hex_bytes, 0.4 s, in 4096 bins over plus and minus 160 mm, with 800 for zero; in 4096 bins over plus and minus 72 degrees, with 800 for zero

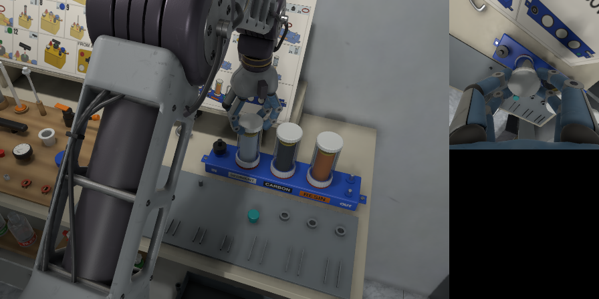R 69 583 654, 0 100 0, 96 0 29, 38, tips 19 -26 146, 18 27 146, -18 28 146, -18 -27 146. Camera 748, 1 72 70, 100 -2 0

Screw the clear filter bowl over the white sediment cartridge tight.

805802804800804D80D0E800800800800800800800800800800800800
